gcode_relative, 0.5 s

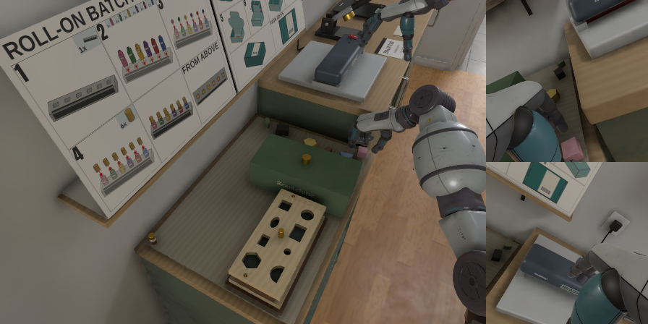R 631 -346 283, 4 0 -100, 100 -2 4, 119, tips 21 -14 152, 30 130 154, 6 130 155. L 562 -165 49, 7 -9 -99, -94 -34 -4, 29, tips 21 -24 153, 22 -93 155, 9 -54 93. Camera 357 695 783, 45 -55 -70, -79 -62 -2

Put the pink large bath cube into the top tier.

T1 G91 G1 X0.1 Y0.2 Z0.0
T2 G91 G1 X0.0 Y0.9 Z-11.4 A0.0 B0.1 C0.3 S28.9
T2 M100 (thumb) 0.0 -1.1 0.0
T2 M100 (index) 0.4 1.2 -0.1
